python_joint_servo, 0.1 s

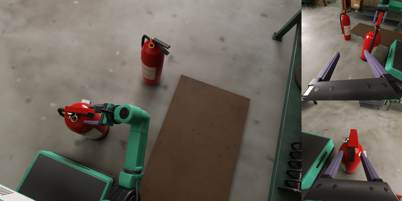R joints 32 26 -24 76 -91 92 -81, 446 -31 443, -16 80 -57, 98 19 0, 56. L joints -43 73 50 92 134 -74 112, 433 394 503, 49 -72 -50, -81 -59 5, 80. Torso joints 268. Camera 354 -330 1204, 31 10 -95, 37 -93 2
right.servo_j([0.566, 0.459, -0.413, 1.321, -1.582, 1.609, -1.421])
right.gripper.move(0.056)
left.servo_j([-0.746, 1.272, 0.880, 1.612, 2.334, -1.283, 1.946])
left.gripper.move(0.080)
torso.move(0.268)

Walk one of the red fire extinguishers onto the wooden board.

right.servo_j([0.546, 0.429, -0.441, 1.325, -1.606, 1.563, -1.420])
